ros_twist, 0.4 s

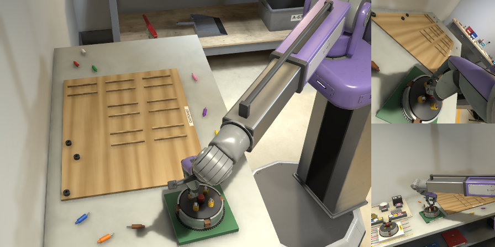R 658 249 951, -1 0 -100, -18 -98 0, 0, tips 16 32 122, 16 62 122, 7 33 70, -8 29 65, -17 31 56. Base. Camera 997 916 1847, -32 -67 -67, -90 43 0

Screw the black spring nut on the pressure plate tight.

twist: {linear: {x: -0.001, y: 0.001, z: 0.005}, angular: {x: 0.01, y: 0.01, z: 2.09}}
gripper: {position: 0.010}
thumb: {thumb_x: 0.000, thumb_y: -0.019, thumb_z: 0.000}
index: {index_x: -0.002, index_y: 0.024, index_z: 0.002}
middle: {middle_x: 0.000, middle_y: 0.006, middle_z: 0.011}
ring: {ring_x: 0.002, ring_y: 0.002, ring_z: 0.015}
little: {little_x: -0.001, little_y: -0.003, little_z: 0.014}
cmd_vel: {linear: {x: 0.000, y: 0.000}, angular: {z: 0.000}}
